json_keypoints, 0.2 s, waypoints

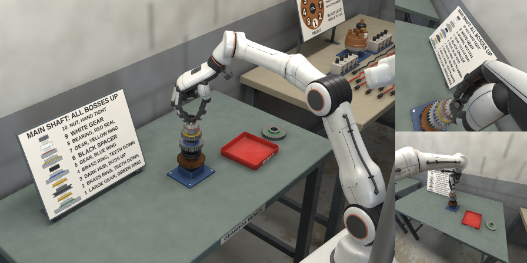R 759 49 256, 0 0 -100, 68 73 0, 25, tips 21 42 176, 34 88 178, 9 88 177, -14 58 82, -31 58 74. Base. Camera -439 1083 1202, 63 -56 -54, -66 -75 1
{"arm": {"points": [758.7, 49.3, 376.2, 743.4, 32.5, 256.2, 774.2, 65.4, 256.1], "thumb": [21.3, 41.8, 176.3], "index": [34.0, 88.5, 177.8], "middle": [9.0, 87.9, 177.0], "ring": [-14.0, 57.9, 82.0], "little": [-30.6, 57.9, 74.3]}, "base": [0.0, 0.0, 0.000]}

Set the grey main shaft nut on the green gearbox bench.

{"arm": {"points": [759.6, 48.9, 381.3, 750.4, 36.5, 261.3, 767.5, 61.8, 261.2], "thumb": [22.3, 54.8, 172.6], "index": [32.7, 82.1, 175.9], "middle": [8.8, 82.5, 175.1], "ring": [-14.1, 58.4, 80.6], "little": [-30.4, 58.6, 72.7]}, "base": [0.1, 0.1, 0.000]}
